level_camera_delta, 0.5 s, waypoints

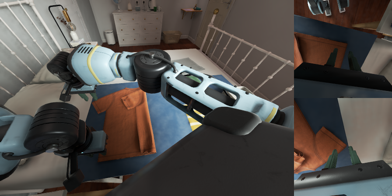R -294 387 339, -4 99 15, -99 -2 -11, 36. L -174 386 84, -1 100 0, -99 -1 -13, 34. Base. Head -31 49. Camera 1233, 0 75 66, 100 0 0

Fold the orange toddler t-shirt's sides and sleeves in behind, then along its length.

R496530500500500500500 L500531497500501501500 B500500500 E501500
